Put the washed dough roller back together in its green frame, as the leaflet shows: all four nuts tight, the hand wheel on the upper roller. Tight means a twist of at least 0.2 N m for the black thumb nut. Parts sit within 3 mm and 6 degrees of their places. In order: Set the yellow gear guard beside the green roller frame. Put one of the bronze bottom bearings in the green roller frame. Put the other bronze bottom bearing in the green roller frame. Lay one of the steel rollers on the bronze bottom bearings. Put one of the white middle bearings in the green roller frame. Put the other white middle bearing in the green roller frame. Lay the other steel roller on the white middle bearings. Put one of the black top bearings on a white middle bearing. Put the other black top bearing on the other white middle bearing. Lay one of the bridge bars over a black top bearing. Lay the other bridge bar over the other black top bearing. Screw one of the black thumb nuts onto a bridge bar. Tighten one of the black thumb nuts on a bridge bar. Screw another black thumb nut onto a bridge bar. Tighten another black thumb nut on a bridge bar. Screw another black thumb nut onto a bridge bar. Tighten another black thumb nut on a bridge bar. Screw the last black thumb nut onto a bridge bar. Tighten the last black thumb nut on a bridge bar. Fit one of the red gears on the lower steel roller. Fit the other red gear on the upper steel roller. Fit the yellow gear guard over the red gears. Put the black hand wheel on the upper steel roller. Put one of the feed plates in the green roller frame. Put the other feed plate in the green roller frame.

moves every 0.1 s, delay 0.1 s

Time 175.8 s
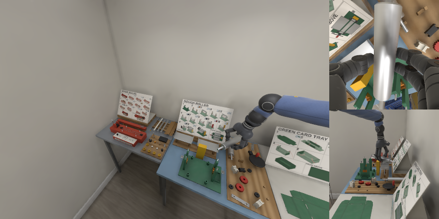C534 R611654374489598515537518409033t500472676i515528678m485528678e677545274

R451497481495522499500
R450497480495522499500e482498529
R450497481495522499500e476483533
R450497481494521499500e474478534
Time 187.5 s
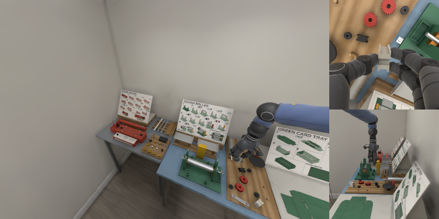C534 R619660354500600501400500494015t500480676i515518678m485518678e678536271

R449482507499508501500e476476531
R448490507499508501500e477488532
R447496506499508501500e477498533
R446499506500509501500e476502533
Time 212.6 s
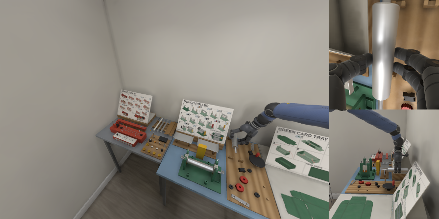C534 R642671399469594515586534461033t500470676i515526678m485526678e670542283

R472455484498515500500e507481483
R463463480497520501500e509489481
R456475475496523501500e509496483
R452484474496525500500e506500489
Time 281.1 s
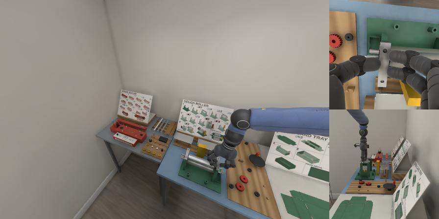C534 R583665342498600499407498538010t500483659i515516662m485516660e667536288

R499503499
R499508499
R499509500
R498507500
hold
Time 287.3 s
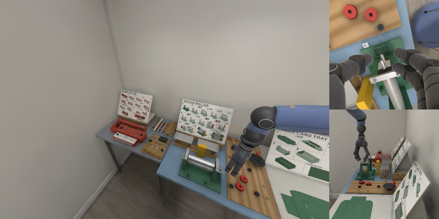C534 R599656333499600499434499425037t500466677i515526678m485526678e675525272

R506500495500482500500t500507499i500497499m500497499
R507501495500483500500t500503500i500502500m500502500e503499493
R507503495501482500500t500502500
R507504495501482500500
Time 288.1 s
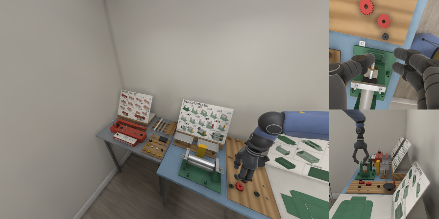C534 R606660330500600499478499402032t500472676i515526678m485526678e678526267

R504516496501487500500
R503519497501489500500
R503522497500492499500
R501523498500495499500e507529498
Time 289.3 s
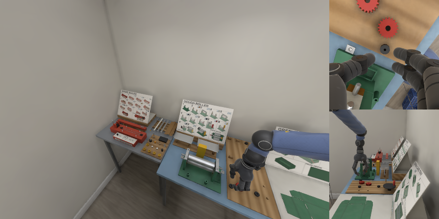C534 R608686328500600500500500400032t500472676i515526678m485526678e680547269

hold
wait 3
R499498500
hold
hold
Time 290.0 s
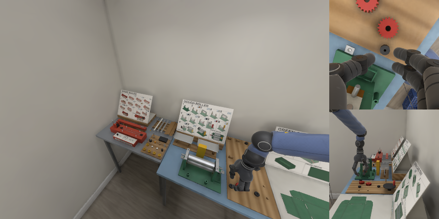C534 R608686328500600500500500400032t500472676i515526678m485526678e680547269

hold
R498508500
R498518500500501500500
R498523499e499515504
R499522499500501500500e500513502
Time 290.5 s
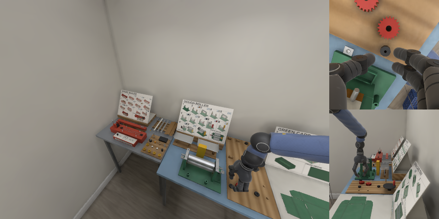C534 R608692328500600500499500400032t500472676i515526678m485526678e680551271

R499518500e500514501
R498512499e501511499
R498506499501500500500e501507499
Re501502499
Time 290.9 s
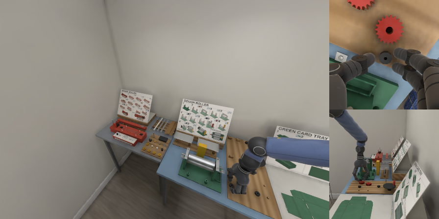C534 R608698328500600500498500400032t500472676i515526678m485526678e679554271

hold
hold
Rt500504500i500497500m500497500
Ri500496500m500496500
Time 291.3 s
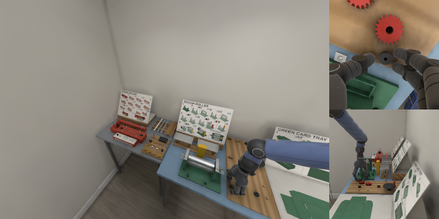C534 R608700328500600500498500400032t500472676i515526678m485526678e679556272

Rt500504500m500496500
Rt500504500i500496500m500496500
Rt500504500i500496500m500496500
Rt500504500i500496500m500496500
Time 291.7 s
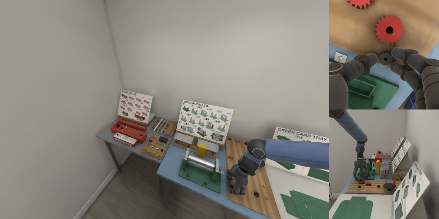C534 R608700328500600500498500400022t500477676i515522678m485522678e679556272

Rt500504500i500496500m500496500
Rt500499500i500496500m500496500
Rt500499500i500501500m500496500
Rt500503499i500499499m500500499
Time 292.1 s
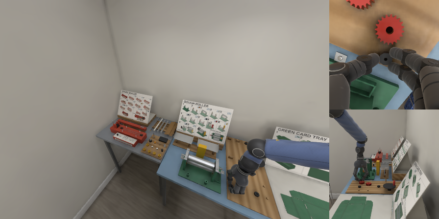C534 R608700328500600500498500400016t500479677i515518678m485517678e679556272

Rt500508498i500497499m500498499
Rt500510497i500494498m500497498
Rt500507497
Rm500495498
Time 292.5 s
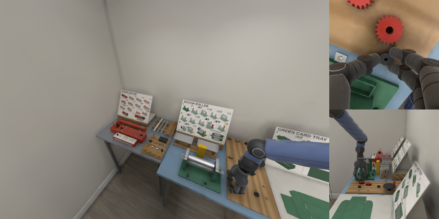C534 R608700328500600500498500400013t500482676i515518678m485518678e679556271

Rt500506498
hold
hold
hold
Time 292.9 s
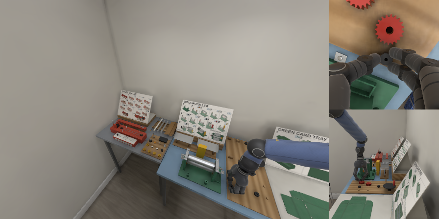C534 R608700328500600500498500400013t500482676i515518678m485517677e679556272

R499497500
R499489500
R499482499
R499478499
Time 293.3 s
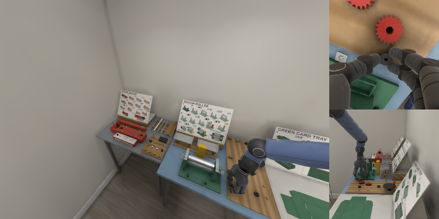C534 R608697328500600501498501400013t500482676i515518678m485517677e680553270

R498479499
R499487500
R499495500
hold
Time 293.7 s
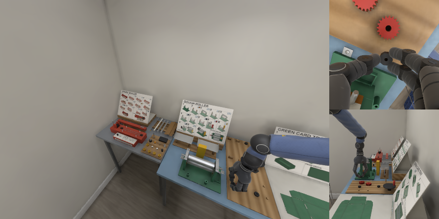C534 R608691329500600501498501400013t500482676i515518678m485517677e680550269

hold
R498486500e500490498
R498472501500499500500
R494459502500495500500i500494498m500494499
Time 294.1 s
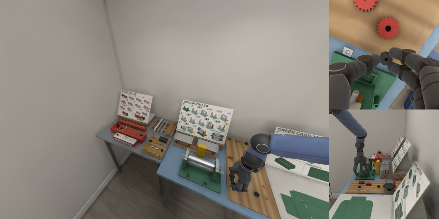C534 R608687329500600501499501400013t500482676i515518678m485517677e680545268

R490454505499490500500t500507498i500493498
R482454510499482500500t500508497m500493498e491470509
R476459515500474500500t500510496i500492497e485469517
R472467518500470500500e483475522
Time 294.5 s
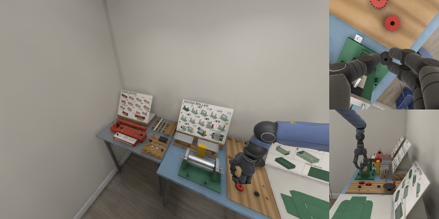C534 R603668332499600501519501402013t500482676i515518678m485517678e677532272

R471476518500469500500
R471484517500468500500
R471488517500468500500
R472492517500469500500e480490526
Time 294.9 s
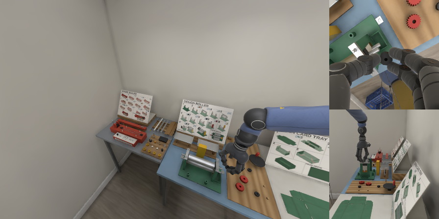C534 R591659339500600500562501421012t500482676i515517677m485517678e668526283

R471494517500468500500
R470495517501468500500
R470495517501468500500
R471496517500468500500
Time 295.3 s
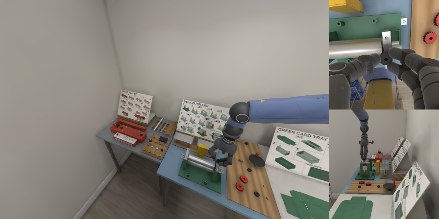C534 R580657346500600500588500453012t500482676i515517677m485517678e661523292

R471496517500468500500e477492523
R471496518501469501500e474490522
R471495517501469501500e475493521
R471495517501468500500
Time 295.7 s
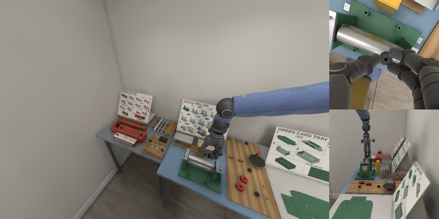C534 R568656354500600500600500499012t500482676i515517677m485517678e649519303

R471495517501468500500
R471495517500468500500
R471495518500468500500
R471497517501469500500
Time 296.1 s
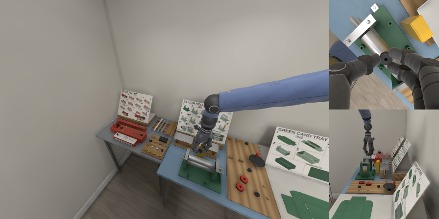C534 R555654362500600499586500552012t500482676i515517677m485517678e634515314

R474500515501472500500e473495516
R481507511501480500500
R488513506501488501500
R495509502500495501500
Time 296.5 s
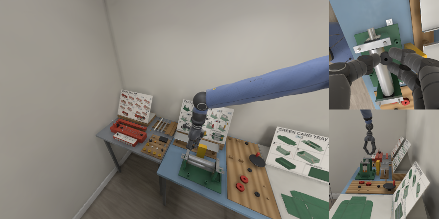C534 R546655368500600500563500577012t500482676i515517677m485517678e626513319

hold
R499499499
hold
hold
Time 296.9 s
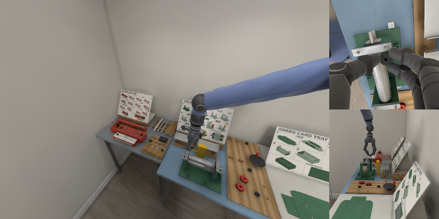C534 R545657368499600500560501580012t500482676i515517677m485517678e625515320

hold
R494501503500500499500
R490503505
R492504504
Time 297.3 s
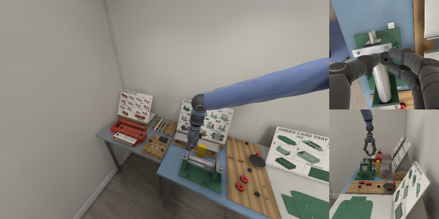C534 R544658369500600500560500580012t500482676i515517677m485517678e623516322

R496504502
R499505500
R499505499
R499503499
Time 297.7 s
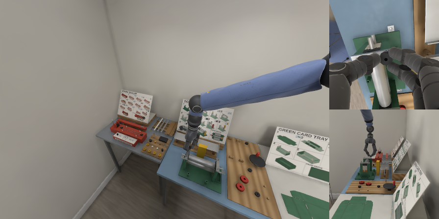C534 R543660370500600500560500580012t500482676i515517677m485517678e622517323

hold
Rt500509497i500493498m500492497
hold
hold
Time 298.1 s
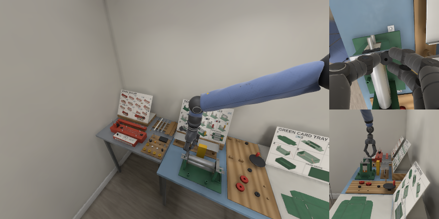C534 R543661370500600500560500580012t500482676i515517677m485517678e622518323

R498502500t500507497i500494498m500494498
R498504500500501500500t500506497i500495498m500495498
R499503500500511500500t500506498
R499500500500524500500t500507498
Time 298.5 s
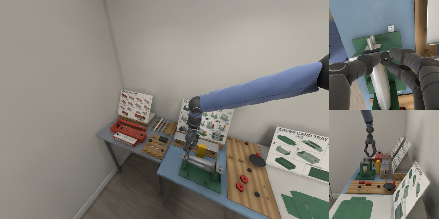C534 R543662370500600500560500580013t500482676i515517677m485517677e622519323

R498500500500536499500t500508497
R498501500500545499500t500510496i500494498m500493498
R498501500500549500500e508518500
R499500501500550500500
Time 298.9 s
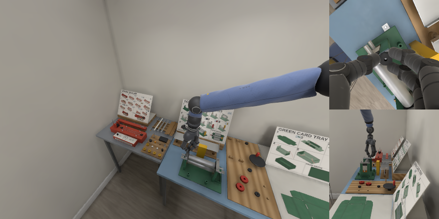C534 R542662370500600500591500542012t500482676i515517677m485516677e625524323

R499500501500550499500
R499500501500550499500
R499500501500549500500
R500500500500550500500e507517499
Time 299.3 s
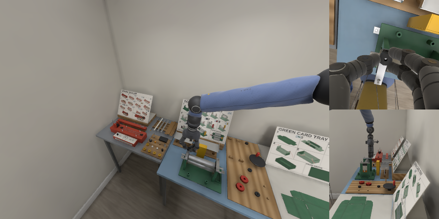C534 R542662371500600500592500461012t500482676i515517677m485516677e629533323

R500500500500549499500
R500500500500549499500
R500500500500550500500
R500500500500550500500e505516499
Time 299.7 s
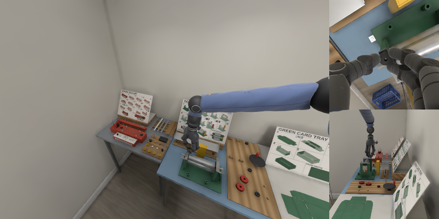C534 R543662371500600500551500414012t500482676i515517677m485516677e631538323

R500500499500550500500
R500500499500549499500
R500500499499549499500
R500500499499550500500e503513499
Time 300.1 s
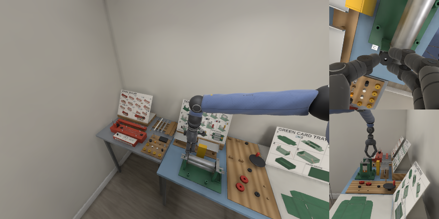C534 R543662371500600500471500404012t500482676i515517677m485516677e633546322

R500500498500550500500
R500500498500549500500
R499500498500549500500
R499500498500549499500e501505500
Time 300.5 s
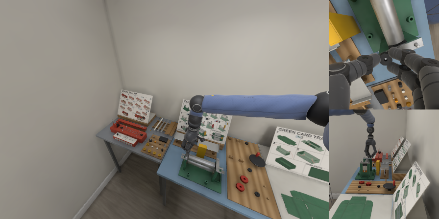C534 R544662371500600500419500442012t500482676i515517677m485516678e635550321

R499500498499548499500e496491502
R498500498499546500500
R498500498500546500500e502506499
R498500498500547500500
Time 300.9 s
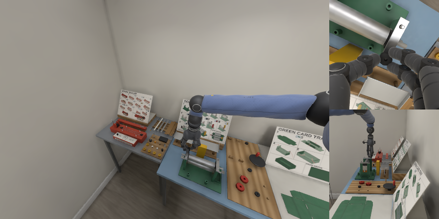C534 R544662371500600500400500510012t500482676i515517677m485516678e635550322

R498500498500547500500e499498500
R498499498500546500500e499493500
R497499499500544500500
R497499499499546500500e501511500
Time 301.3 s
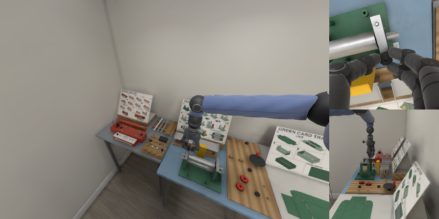C534 R543662370500600500436500577012t500482676i515517677m485517678e635550321

R497500499499547500500e501511500
R497500500500541500500e498495501
R498499500500532500500e497481501
R498499500500518500500e496482501
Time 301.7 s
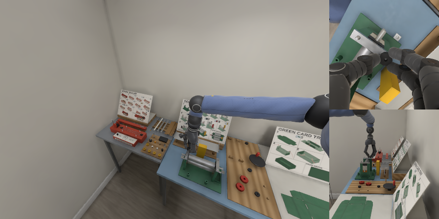C534 R543663370500600500494500600012t500482676i515517677m485516677e634548322

hold
hold
hold
R499499500500500500500t500507498i500495499m500494498
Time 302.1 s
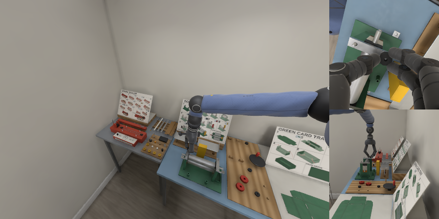C534 R543662370500600500504500600012t500482676i515517677m485516677e633545322

Rt500503499i500498499m500498499e500498500
Rt500499500i500501500m500501500e499492500
Rt500498500i500502500m500502500
Rt500497500i500503500m500503500
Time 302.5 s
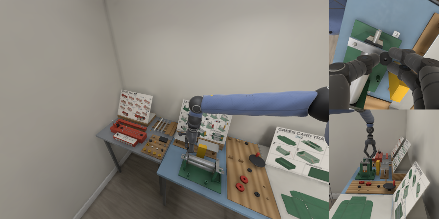C534 R543663370500600500505500600015t500480676i515518677m485517677e633543322

R499499499t500496500i500505500m500504500
Rt500495500i500506500m500506500
Rt500497500
Rt500498500
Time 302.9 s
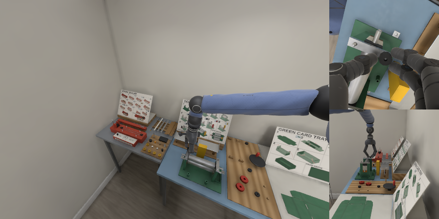C534 R543663370500600500504500600025t500475676i515523677m485522677e633543322

hold
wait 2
R498499500500499500500
R499499500500490500500e498488500
R499499499500478500500
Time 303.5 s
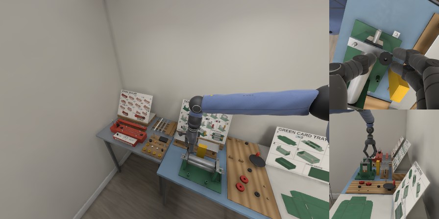C534 R543663370500600500504500600028t500474676i515525677m485524678e633543322

R499498499501465500500e496485500
R499499499500456500500
R500499500500452500500e496485500
R500499501500452500500
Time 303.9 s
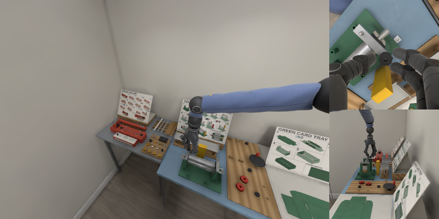C534 R543663370500600500457500590028t500474676i515525677m485524678e631536322

R500498500500454500500
R499498500500456500500e496488500
R499499500501456500500e498495500
R498499500501454500500
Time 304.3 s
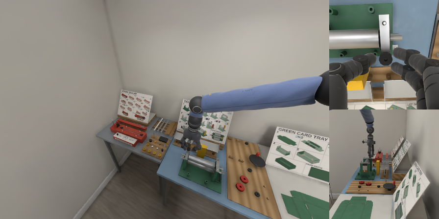C534 R544663370500600500406500534028t500474676i515525677m485524678e628529323

R499499500500453500500
R499499501500452500500e492486501
R498499501500452500500
R497498500500451500500
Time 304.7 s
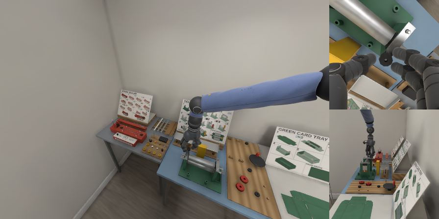C534 R544663371500600500404500473028t500474676i515525677m485524678e626526323

R498498500500451500500e491484501
R499499500500451500500
R498499500501451500500e489484501
R498499499501451500500
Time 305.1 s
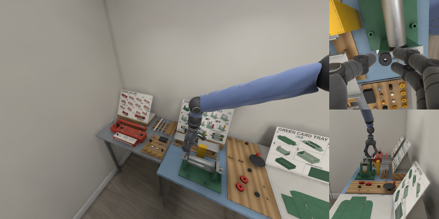C534 R543663371500600500447500415028t500474676i515525677m485524678e621518323

R498498500500450500500e487483501
R497498500500449500500
R497499500500449500500e486483501
R498499498500449501500
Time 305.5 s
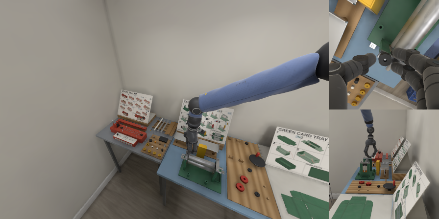C534 R543663371500600500528500404028t500474676i515525677m485524678e614509324

R498498499500449501500e485484500
R498499499501449500500
R498499498501449500500
R498498498500450500500e483484500
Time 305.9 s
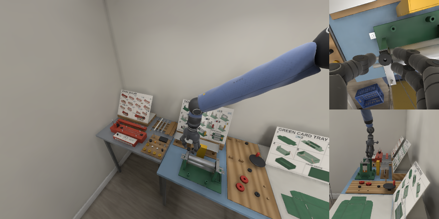C534 R543663371500600500582500443028t500474676i515525677m485524678e608503324

R499498498500450500500
R499499499500457500500e497497500
R499499499500468500500e513512500
R500499499500482500500
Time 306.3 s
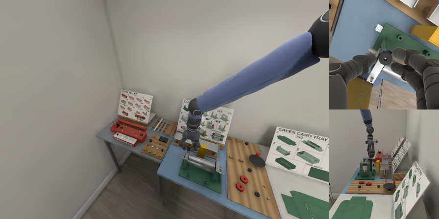C534 R543663371501600500599499511028t500474676i515525677m485524678e603497324

hold
R498499499500499500500
hold
hold
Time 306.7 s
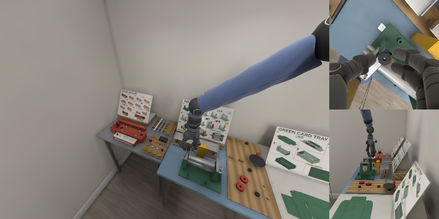C534 R542662370500600500596500527028t500474676i515525677m485524678e605499323

hold
hold
hold
R499500499
